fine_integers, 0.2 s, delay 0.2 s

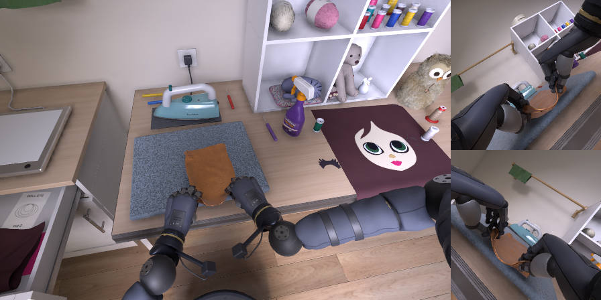R 449 -16 792, 53 32 -79, 68 40 62, 0, tips 15 40 126, 23 52 126, 2 49 126, -13 47 122, -28 49 110. L 421 83 795, 69 -14 -71, -69 14 -71, 0, tips 15 -44 122, 22 -56 125, 4 -55 124, -13 -51 122, -27 -53 110. Base. Head 0 50. Camera 127 0 1367, 64 0 -76, 0 -100 0
44869,-1578,79239,13332,23468,8140,0,1494,4025,12603,2285,5178,12612,171,4880,12643,-1289,4658,12198,-2781,4943,10960,42129,8259,79492,-15977,19567,-8107,0,1464,-4410,12155,2161,-5587,12501,435,-5467,12372,-1274,-5103,12171,-2709,-5284,10961,0,0,0,-12,8701

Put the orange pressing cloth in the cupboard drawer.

45081,-1575,79828,13330,23468,8141,0,1882,7603,11026,1848,3246,11768,463,3846,12067,-1287,4720,12194,-2779,5003,10956,42340,8358,80082,-15977,19567,-8108,0,1830,-6283,11196,1999,-4189,11876,407,-5007,12152,-1274,-5123,12170,-2713,-5276,10962,13,0,0,-12,8699
